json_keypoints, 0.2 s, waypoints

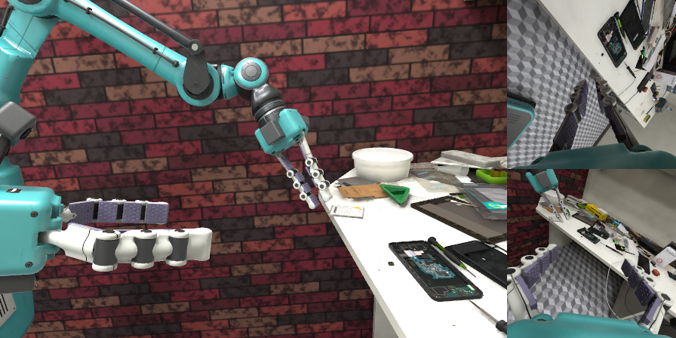R 550 -188 198, 84 45 -29, 50 -85 14, 116. L 732 70 118, 40 -40 -82, 75 -37 55, 16. Camera 624 -467 332, -1 96 -28, 100 -1 -7
{"right": {"points": [449.0, -241.3, 233.4, 516.4, -129.4, 189.0, 584.4, -245.7, 207.6]}, "left": {"points": [683.5, 118.3, 216.5, 745.7, 63.2, 128.1, 718.5, 76.6, 108.0]}}

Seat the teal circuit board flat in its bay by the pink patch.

{"right": {"points": [449.0, -241.1, 233.2, 516.4, -129.2, 188.8, 584.5, -245.4, 207.6]}, "left": {"points": [723.5, 85.7, 209.2, 790.0, 44.0, 116.5, 768.6, 67.0, 98.0]}}
